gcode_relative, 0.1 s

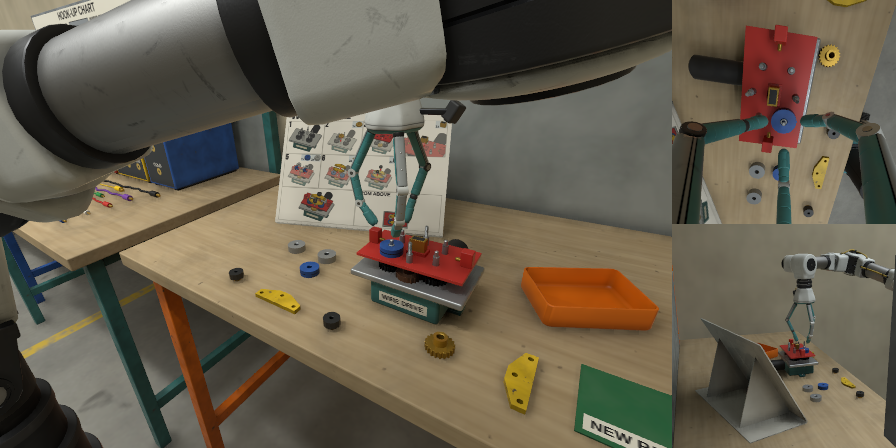R 465 -375 964, 0 0 -100, -92 40 0, 47, tips 0 -30 199, 26 15 200, -26 15 199. Base. Camera -4 -593 1205, 74 52 -42, 55 -83 -5

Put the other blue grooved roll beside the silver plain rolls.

G91 G1 X0.1 Y-1.3 Z-7.0 A0.0 B0.0 C0.0 S46.9
